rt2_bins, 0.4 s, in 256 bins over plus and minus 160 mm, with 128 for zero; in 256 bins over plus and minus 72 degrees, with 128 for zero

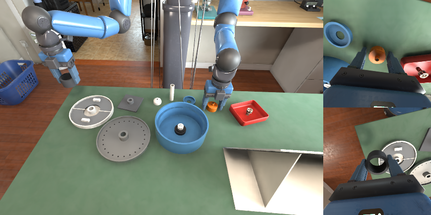R 405 -442 119, 0 0 -100, 0 100 0, 58. L 423 155 16, 0 0 -100, 0 100 0, 59. Base. Camera 915 -42 524, -68 -3 -73, -5 100 1

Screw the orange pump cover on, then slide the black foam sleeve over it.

0 128 128 128 128 128 128 120 128 128 128 128 128 128 166 128 128 128
